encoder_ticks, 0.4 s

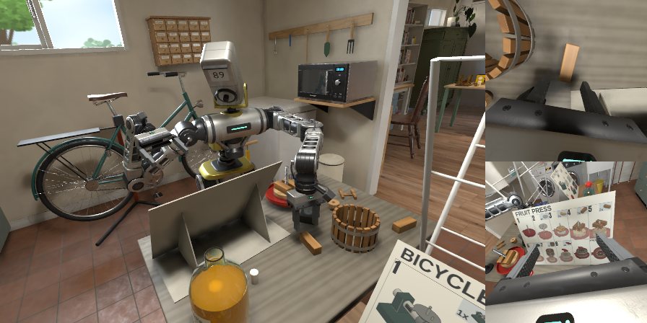R joints -13 51 74 144 -80 88 9, 304 -337 295, 85 34 -41, 35 -93 -3, 110. L joints 89 1 -91 48 -92 86 42, 572 9 71, 6 -1 -100, -9 -100 0, 58. Torso joints 276. Base. Camera 1083 -423 570, -84 37 -39, 43 90 -6
1901,2628,2893,3685,1132,3047,2147,110,3064,2057,1011,2590,1000,3026,2522,58,276,0,0,2048

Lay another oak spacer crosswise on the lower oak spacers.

1901,2628,2893,3685,1132,3047,2147,110,3060,2058,1010,2591,998,3020,2520,58,276,0,0,2048
